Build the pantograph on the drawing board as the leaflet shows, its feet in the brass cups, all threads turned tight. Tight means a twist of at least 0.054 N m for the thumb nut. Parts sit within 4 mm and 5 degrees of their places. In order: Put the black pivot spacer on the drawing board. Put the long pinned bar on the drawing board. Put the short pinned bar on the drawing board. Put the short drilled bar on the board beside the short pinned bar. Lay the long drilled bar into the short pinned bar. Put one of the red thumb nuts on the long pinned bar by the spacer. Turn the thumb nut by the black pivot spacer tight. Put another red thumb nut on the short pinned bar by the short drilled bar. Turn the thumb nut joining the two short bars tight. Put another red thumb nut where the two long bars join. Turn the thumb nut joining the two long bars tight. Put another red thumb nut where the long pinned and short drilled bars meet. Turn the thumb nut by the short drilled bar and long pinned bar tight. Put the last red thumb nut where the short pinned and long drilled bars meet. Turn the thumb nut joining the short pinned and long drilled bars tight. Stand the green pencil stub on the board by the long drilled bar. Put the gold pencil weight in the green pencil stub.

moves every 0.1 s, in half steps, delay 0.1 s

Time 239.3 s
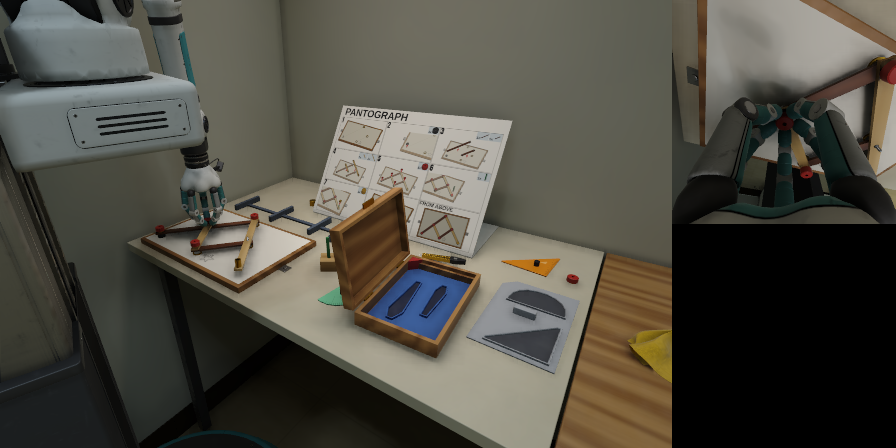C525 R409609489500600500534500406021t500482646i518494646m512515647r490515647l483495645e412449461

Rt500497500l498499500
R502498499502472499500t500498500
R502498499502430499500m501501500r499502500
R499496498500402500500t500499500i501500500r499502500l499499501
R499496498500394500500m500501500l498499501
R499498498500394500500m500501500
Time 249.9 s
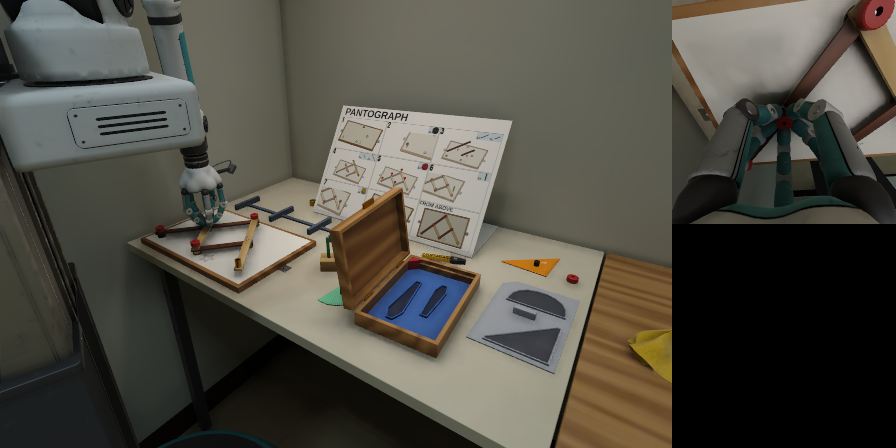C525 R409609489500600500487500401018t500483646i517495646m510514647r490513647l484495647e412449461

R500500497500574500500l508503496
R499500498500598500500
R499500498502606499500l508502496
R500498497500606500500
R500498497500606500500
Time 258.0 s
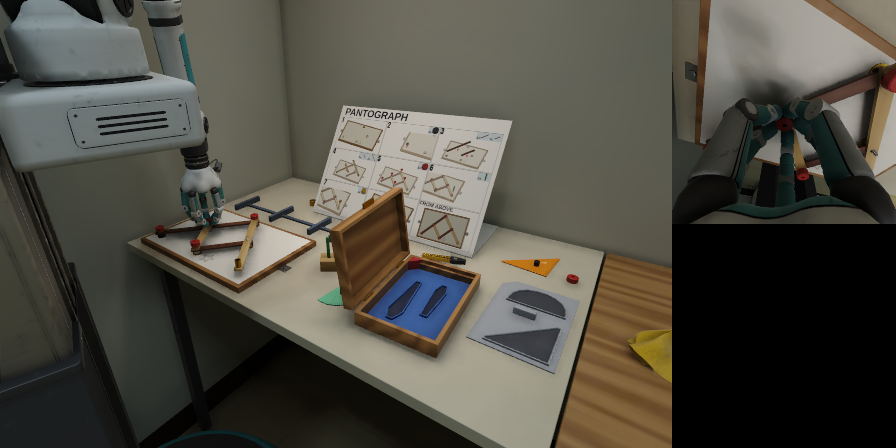C525 R409610489500600500539500408020t500483646i514490646m515512646r493518646l482499646e412449461

R500498497t500496500i505500500m501504500r497503500l496498500
Rm502505500r496503500
Rt500497500i504500500m501504500r497502500l497498500
Rt500498500i503501500m500503500r497500500l499497500
Rt500498500i503501500m498502500
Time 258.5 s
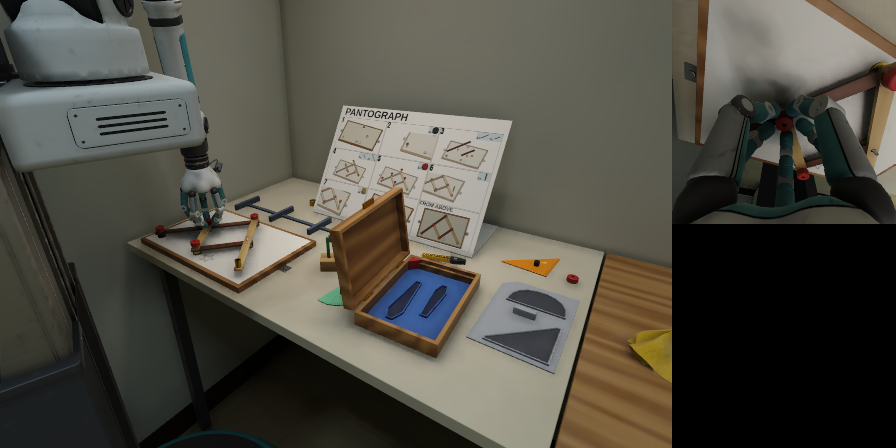C525 R409610489500600500539500408028t500479646i519491646m516516646r489520646l478497646e412449461

Rt500498501i502502501m498502501r498499501l499497501
R500494497t500498501i503501501m499502501r498500501l498498501
R500482497r498500500
R505466496503498500500t500499500m500501500l499499500
R517440490503490500500
R536418481500478500500
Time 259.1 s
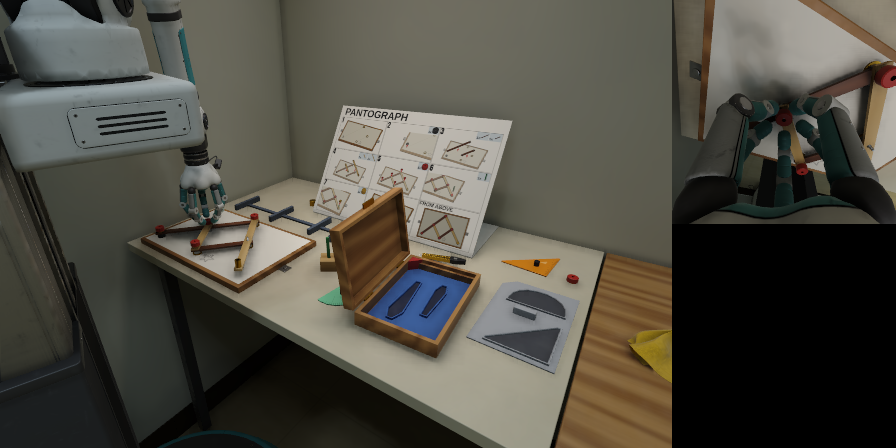C525 R410607489500600500539500408031t500476647i523492647m514519647r486519647l477493647e413446459

R560406470500462500500
R581404462500446500500
R594408455499436498500
R597412453499430498500
R595418454499426498500
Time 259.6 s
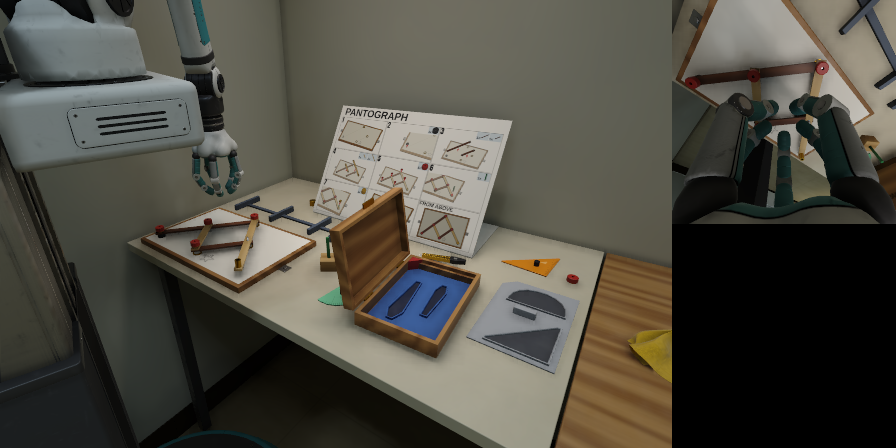C525 R427583481500600501572501430032t500476647i523492647m514519647r486520646l477493646e425424445

R594420455499426498500
R594430455499428498500
R594446455499428498500
R594462455499428498500
R595480457499428498500
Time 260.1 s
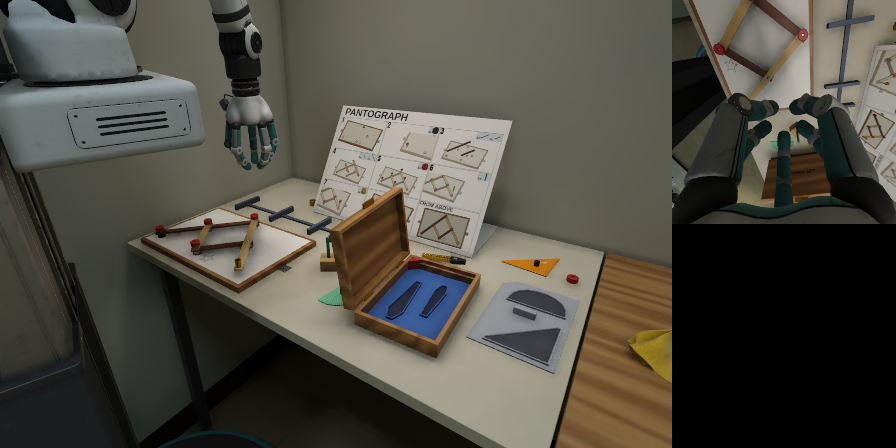C525 R452564469499600501600501491032t500476647i523492647m514519647r486520646l477493646e437410424

R594492455498428497500
R594500455498426497500
R597500456499426498500
R597500456499428498500
R597500453499426498500
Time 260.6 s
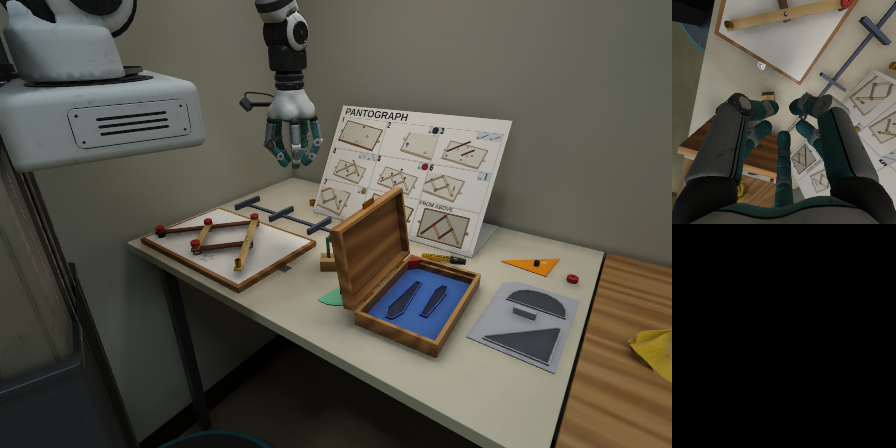C525 R478561458499600501583500555032t500476647i523492647m514519647r486520646l477493646e448409417

R598500455500424497500
R600500453499424498500
R601500452499422498500
R603500451500420497500
R603500451500422497500
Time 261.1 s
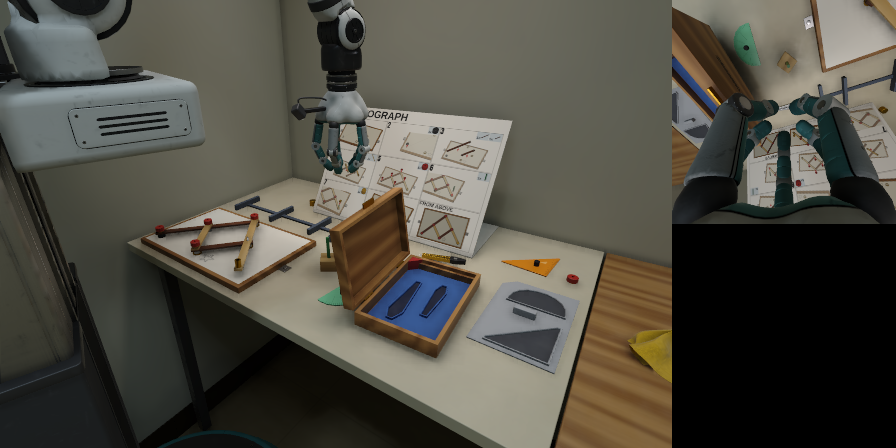C525 R504561446499600501528500596032t500476647i523492647m514519647r486520646l477493646e461413411

R605500450499422498500
R609500449499418498500
R605500450499424498500
R592500457499436498500
R569502466500452497500
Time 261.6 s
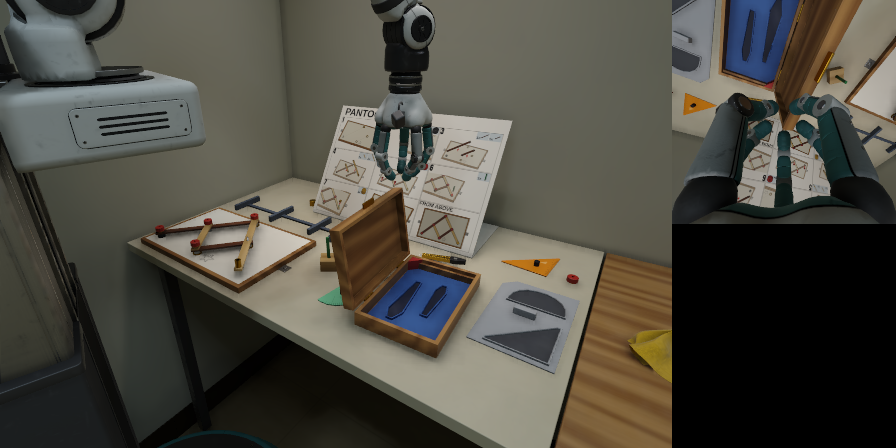C525 R532561433499600501457499590032t500476647i523492647m514519647r486520646l477493646e474419405

R545504477500470497500
R522502486499484498500
R508500494
hold
hold
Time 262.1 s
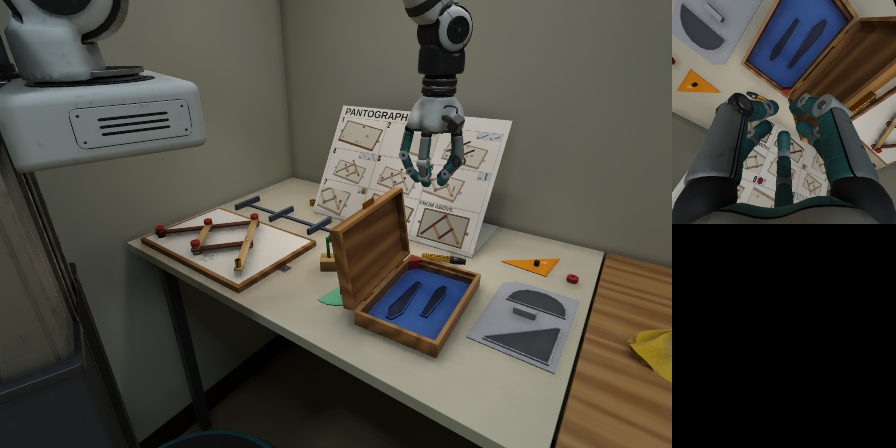C525 R544562428500600500435500576032t500476647i523492647m514519647r486520646l477493646e480424403

hold
hold
B502497500
B507489500
B515477500
B523466500
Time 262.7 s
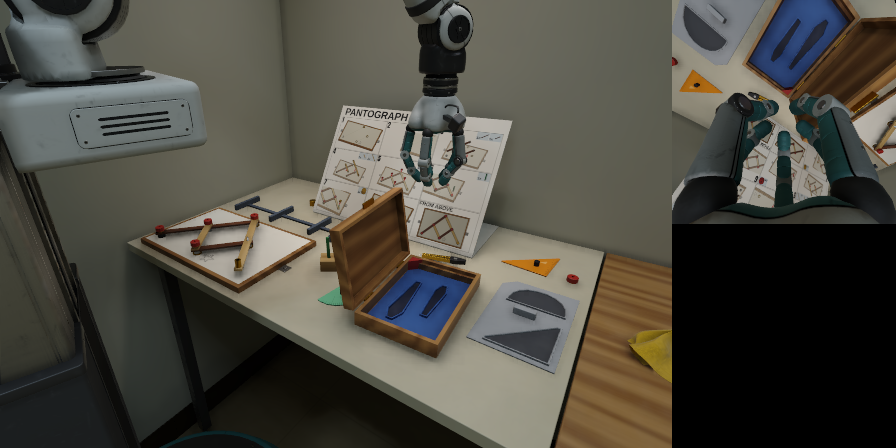C525 R545562427500600500435500576032t500476647i523492647m514519647r486520646l477493646e482424402

B529457500
B532452500
B533450500
B533451500
B530456500
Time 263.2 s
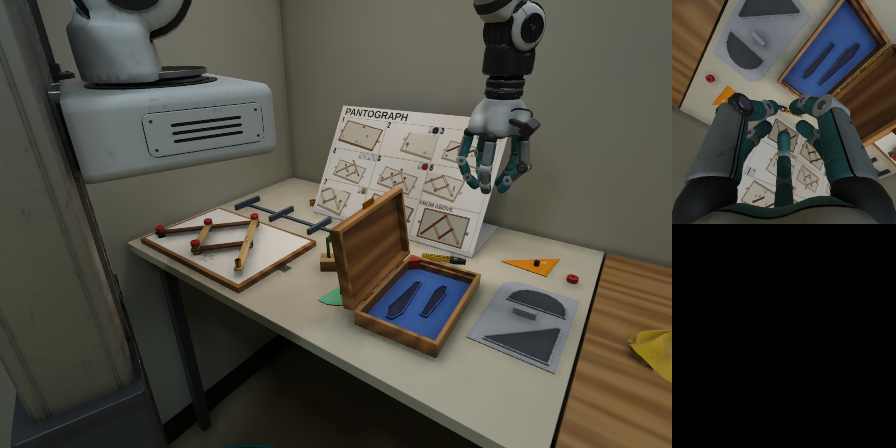C525 R571562416500600500435500576032t500476647i523492647m514519647r486520646l477493646e507424391

B525463500
B518473500
B510484500
hold
hold
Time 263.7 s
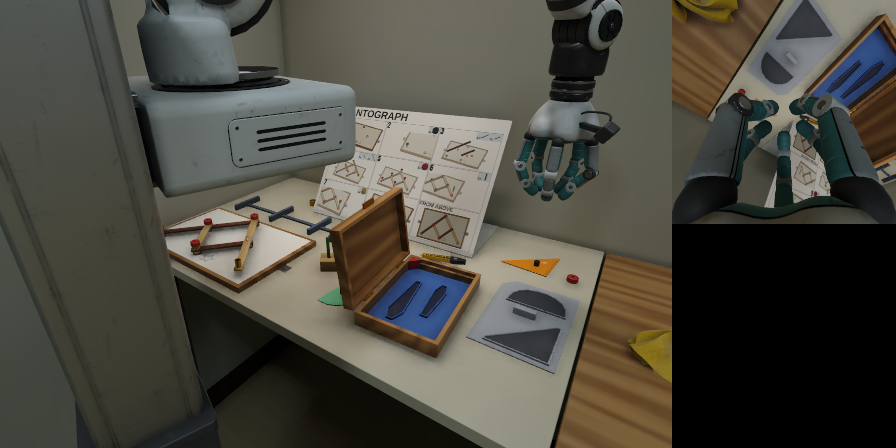C525 R591562407500600500435500576032t500476647i523492647m514519647r486520646l477493646e526423383

hold
hold
hold
hold
hold
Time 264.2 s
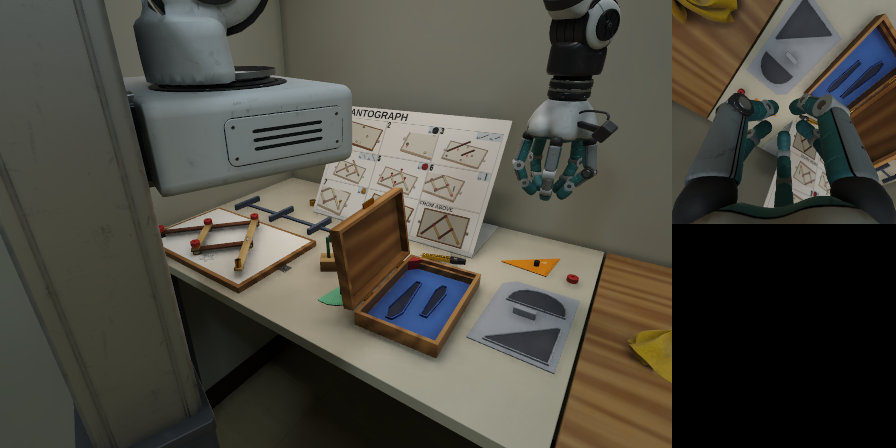C525 R590562408500600500435500576032t500476647i523492647m514519647r486520646l477493646e526424383

hold
R499484498
R503472500
R516472505
R532482513
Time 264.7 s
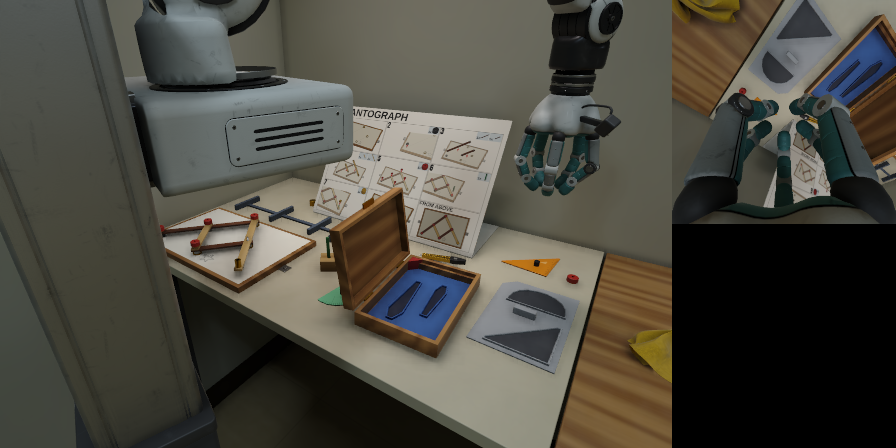C525 R591559408500600500435500576032t500476647i523492647m514519647r486520646l477493646e525422382

R559502526
R580524538
R595548544
R598564545
R586576539
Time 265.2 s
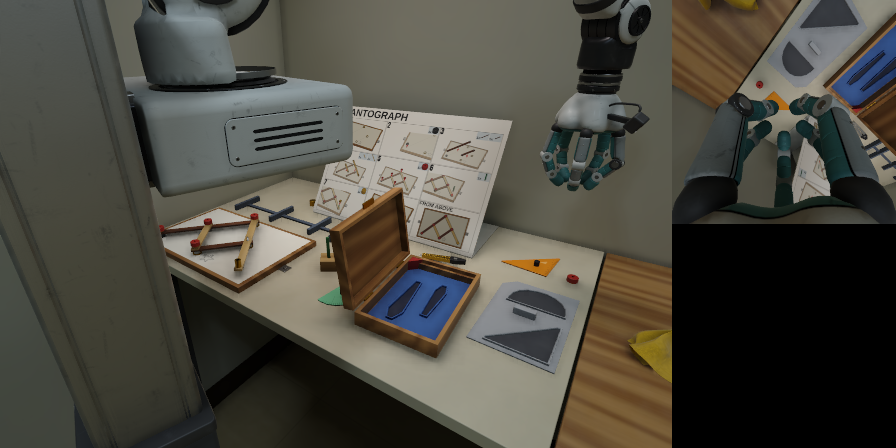C525 R608562416499600500435500576032t500476647i523492647m514519647r486520646l477493646e535435387

R566582528
R540586517
R519586509
R505586504
R500586500
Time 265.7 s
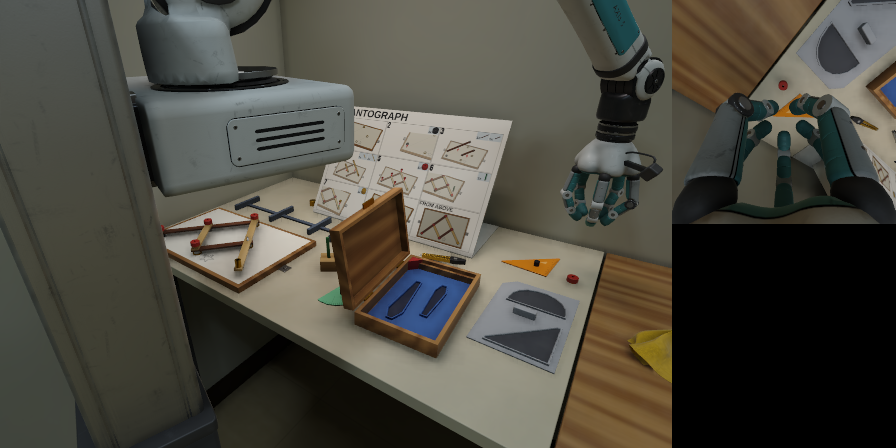C525 R624585423499600500435500576032t500476647i523492647m514519647r486520646l477493646e547463392

R499586498
R499584498
R499574498
R496562498
R497542500
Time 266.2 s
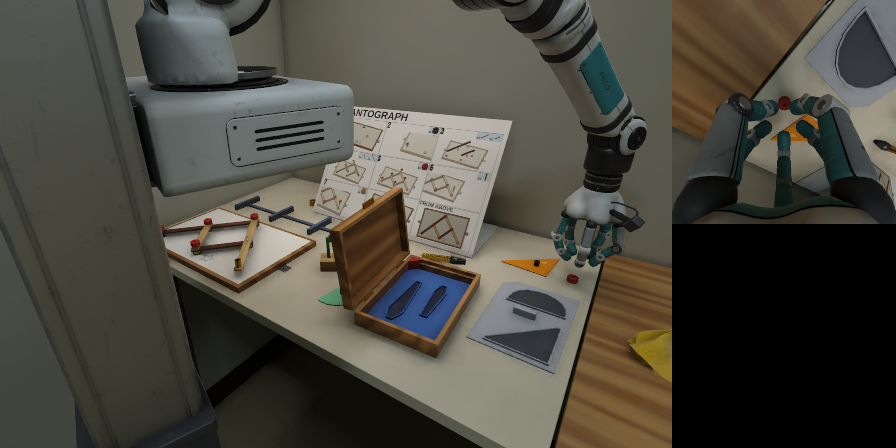C525 R624608424499600500435500576032t500476647i523492647m514519647r486520646l477493646e549482393

R499524498
R499508498
hold
hold
R499498498
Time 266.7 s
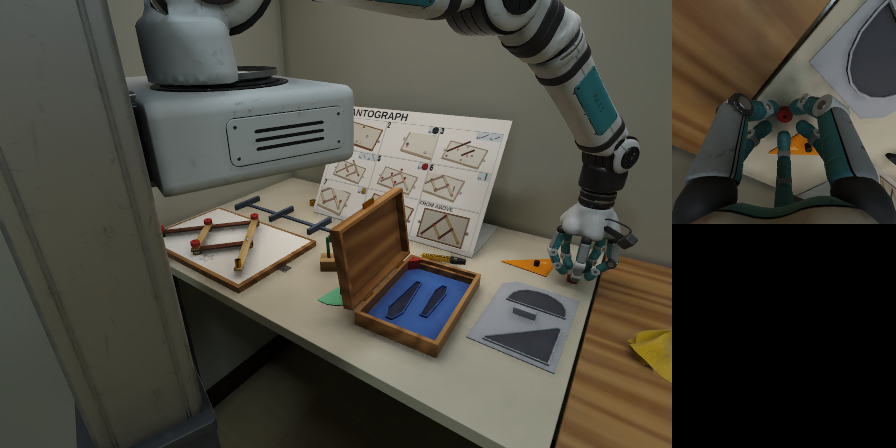C525 R624614424500600500435500576032t500476647i523492647m514519647r486520646l477493646e549489393

R499500498
R499506498
R497510500
R497514500
R499514498t500502500i498501500m499498500r501499500l501500500
R498510497t500505500i495502500m497496500r503496500l505501500
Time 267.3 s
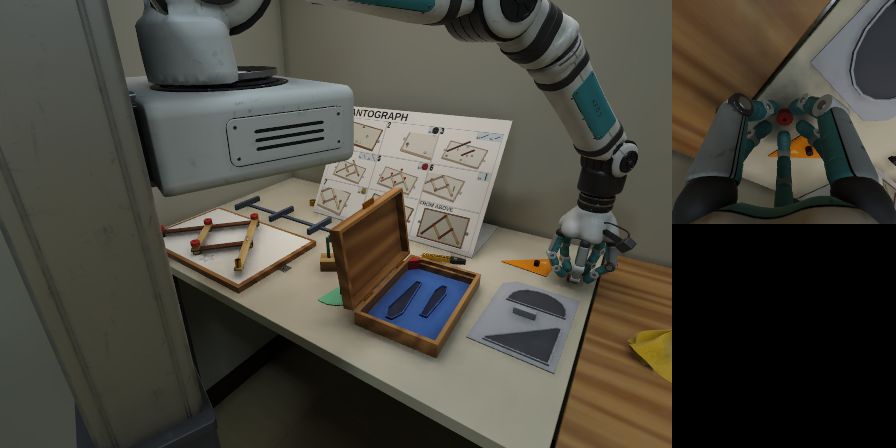C525 R624617424500600500435500576032t500476647i523492647m514519647r486520646l477493646e549491393

R499504498t500506500i495502500m497496500r505493500l508502500
Rt500505500i494502500m497495500r503496500l505501500
R497500500t500505500i494502500m497495500r503496500l505502500
Rt500501499i498501499m499498499r501499499l501501499
Rt500503498i494502496m496495496r504495497l505502497
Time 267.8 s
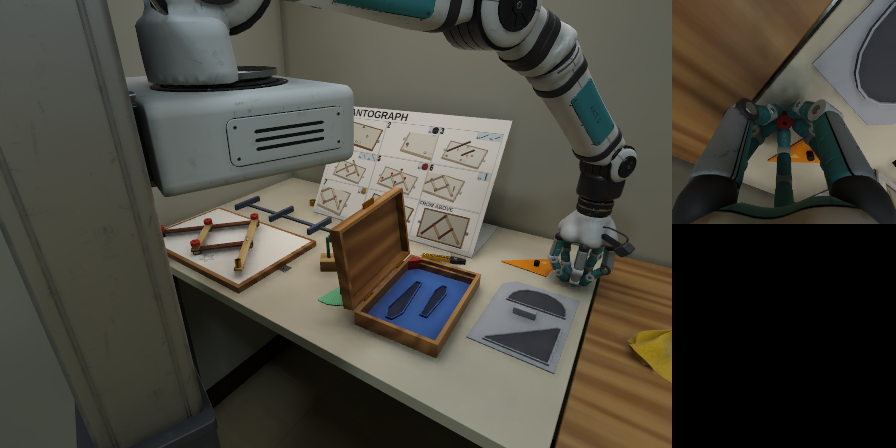C525 R624619424500600500435500576020t500482647i517494648m511515647r489514647l483494647e549493393

Rt500504497i494502495r505494495l506502496
Rt500503498i496501497m497497497r503496497l504501498
Rm498497498
hold
hold
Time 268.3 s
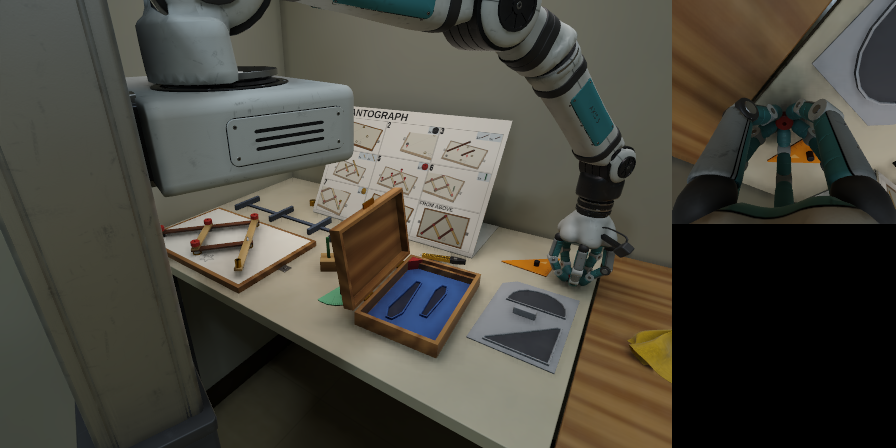C525 R624619424500600500435500576018t500483646i517495646m510514646r490513646l484495646e549493393

R499482498
R494464499500498500500
R480436503500496500500
R460414507500492500500
R438404514500486500500
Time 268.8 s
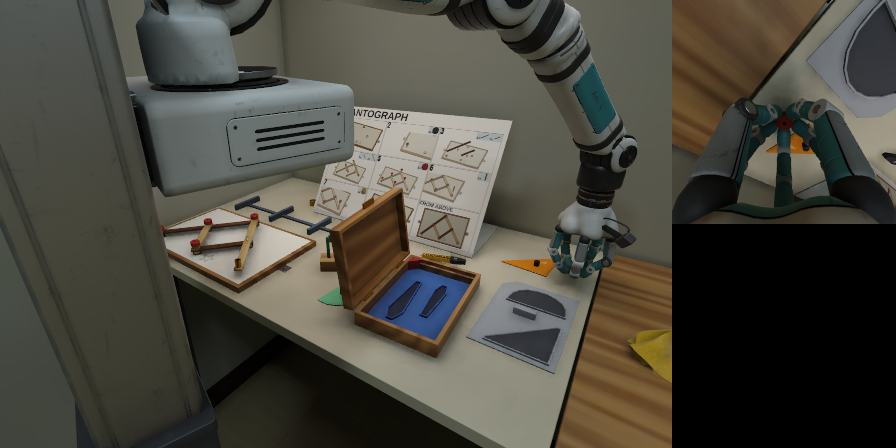C525 R622612424500600500434500575018t500483646i517494646m510514646r490513646l484495646e549484394

R418408516500482500500t500504499i494502498m497495498r504495498l505502498
R398406521498478501500t500504498i494502497m496495497r504495497l506502497
R383402524500470503500
R376398527500462503500
R373398527500456503500t500504498r504495497
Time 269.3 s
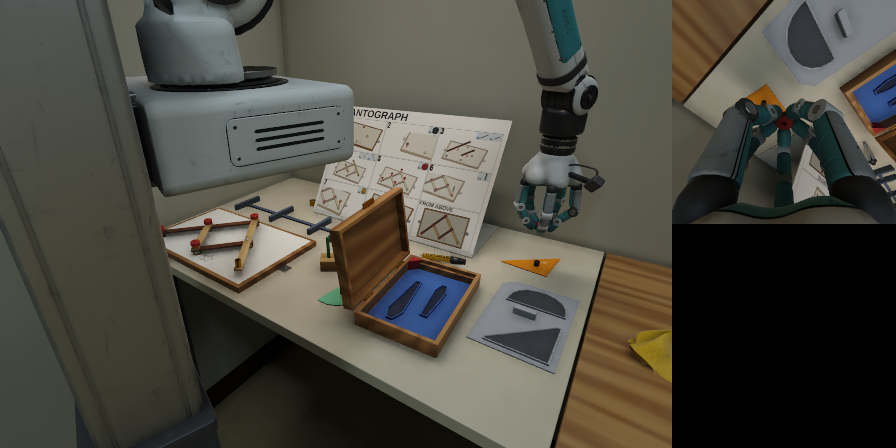C525 R599586429501600500421501562018t500483646i517495646m510514646r490513646l484495646e538448397

R373402527500450503500
R373408527500446503500
R376430527500442503500
R376456527500440503500
R376480527500440503500
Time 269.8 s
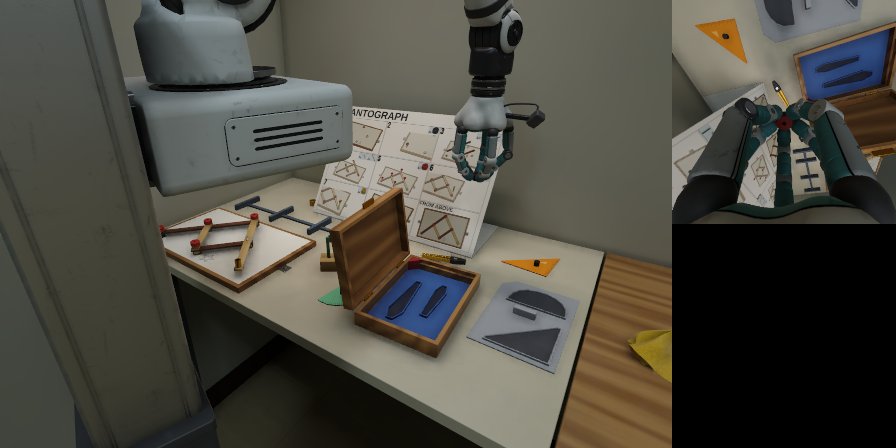C525 R565562437501600500402501520018t500483646i517495646m510514646r490513646l485495646e515420397

R376492527501440502500
R375498526501440502500
R375498526501440502500
R375498526500440500500
R375500526500440500500
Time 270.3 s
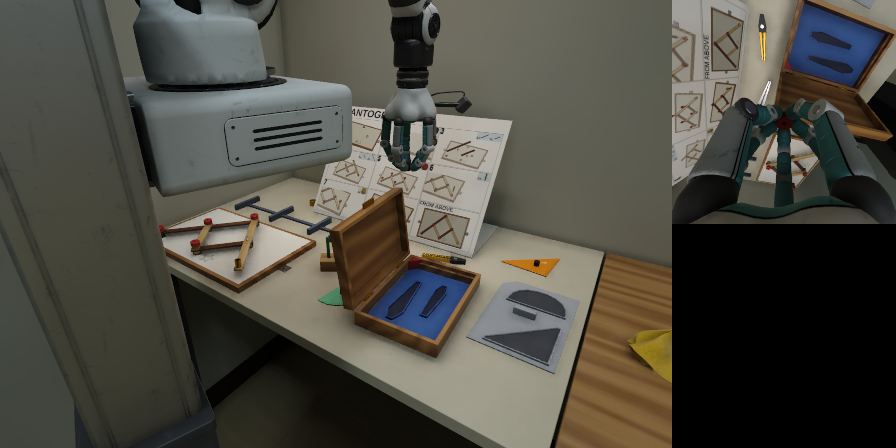C525 R532560444500600500406500465018t500483646i517495646m510514646r490513646l485495646e497412399

R375500526500440503500
R376500527500440503500
R376504527501440502500
R376514527501440502500
R376534527500444503500
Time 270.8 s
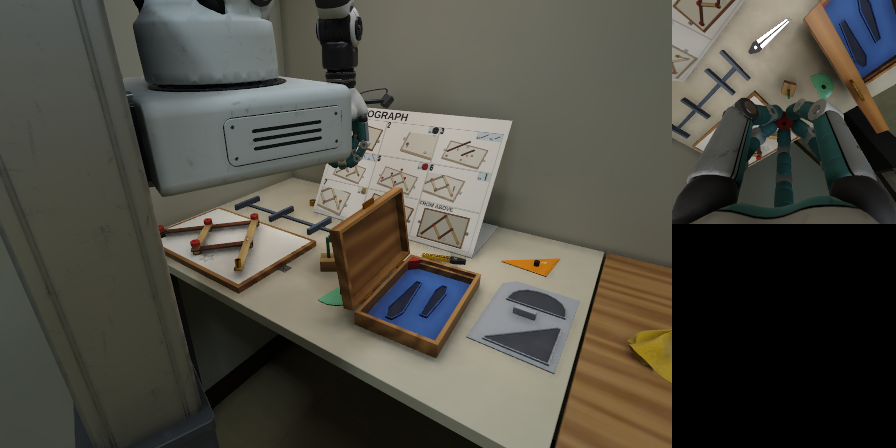C525 R498560451501600500439500420018t500483646i517495646m510514646r490513646l485495646e482409403

R374556528500448503500
R374574528501454502500
R374584528502460503500
R377590526502466503500
R383590524501472502500
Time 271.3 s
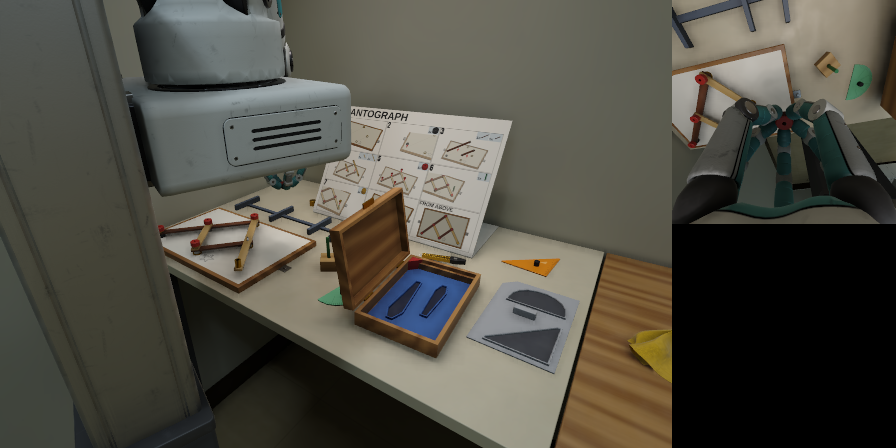C525 R465576459501600500481500402018t500483646i517495646m510514646r490513646l485495646e465419419

R403584520501478502500
R429574515501486502500
R459556508501492502500t500505498m497495498r504494497l506501497
R481536504
R494520502t500504498i495501498m498496498r503495497l505501497
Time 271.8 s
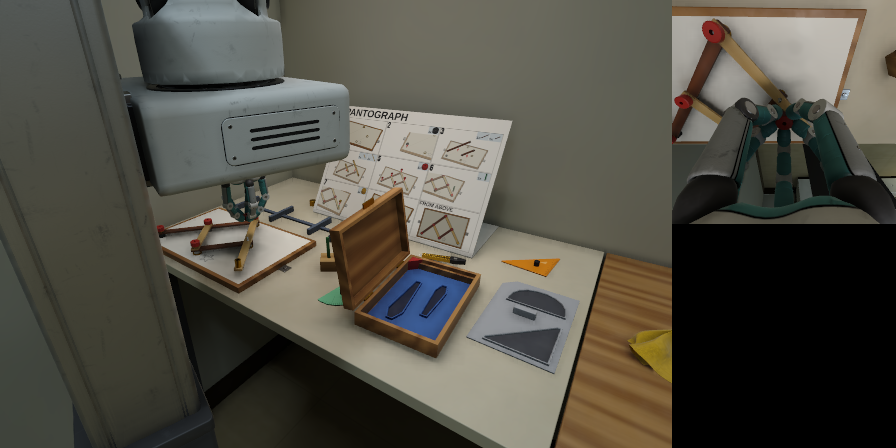C525 R442597464501600499499499400018t500483646i517495646m510514646r490513646l485495646e450437433

R500510500501500502500t500503499i496501499r503496498l504501498
R502504499m498497498
R500502497
Rm498497498
hold
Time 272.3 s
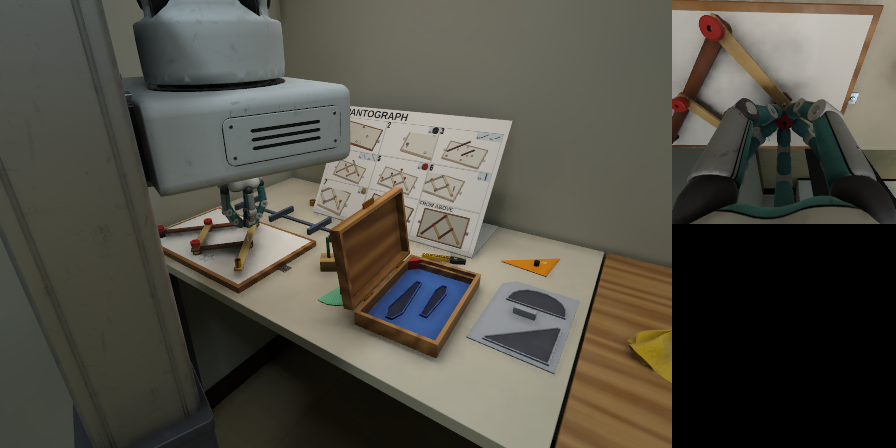C525 R441600464500600500500500400018t500483646i517494647m511514646r490513646l485494646e449440434

hold
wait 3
R502502499t500504498i495501497m498496498r503496497
R499504498
R499510498
R499514498
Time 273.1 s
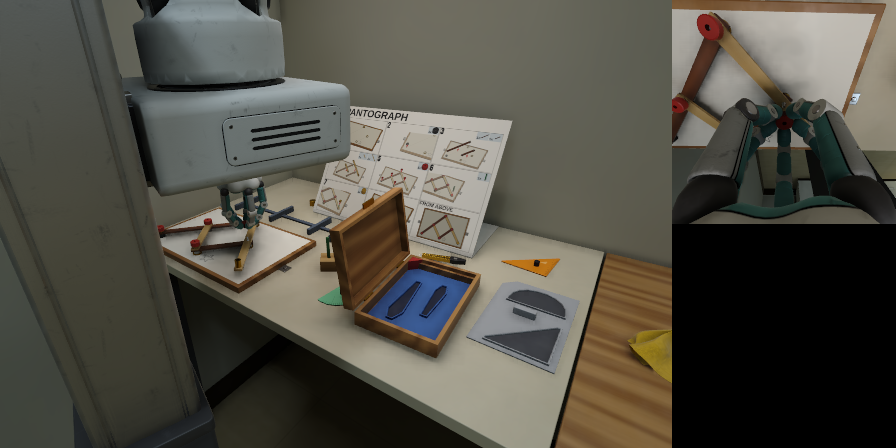C525 R441601464500600500500500400018t500483646i517494646m511514646r491513646l485494646e449441434

R502518499
R502518499
R500520497
R500520497
R500518497
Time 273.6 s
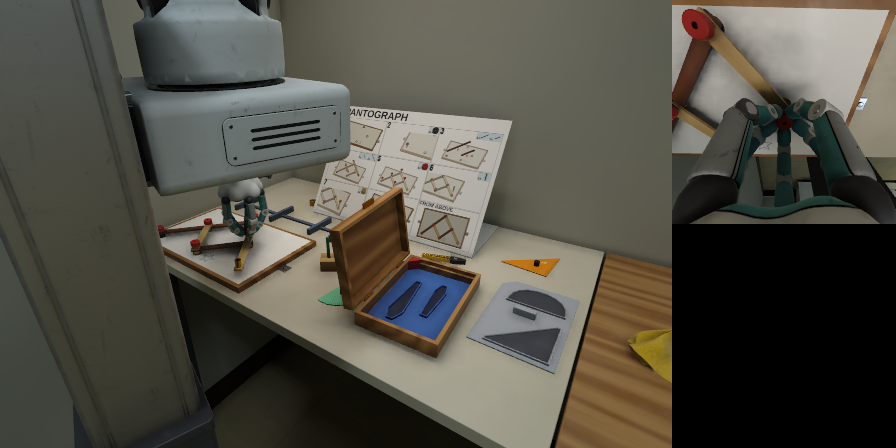C525 R441606464500600500500500400018t500483646i517494646m511514646r491513646l485494646e448445437

R500512500
R500506500
R500504497
hold
Rt500505497i494502497m497496497r503495497
Rm496495497r504494497l505501498
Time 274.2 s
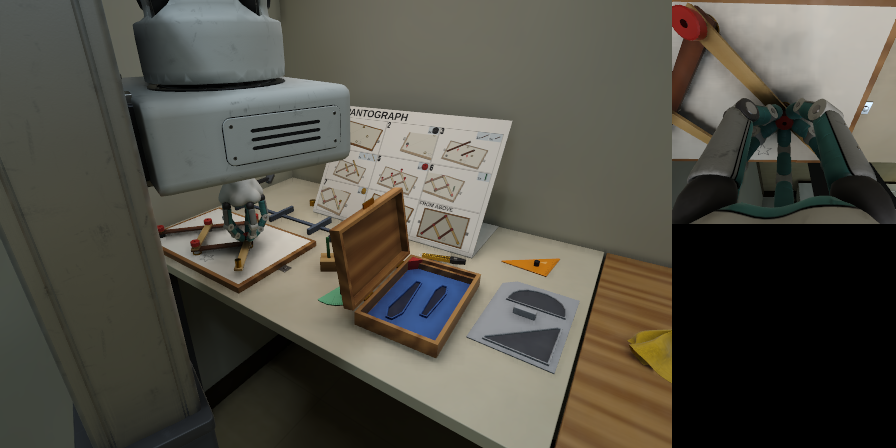C525 R441609464500600500500500400018t500483646i517494646m511514646r491513646l485494646e448448438

Rt500506497i493503497l506502497
R500500497500508500500
R500500497500544500500i492503496m496494497r505493496l507502497
R500500497500582500500
R500500497500602500500
R500500497500608500500
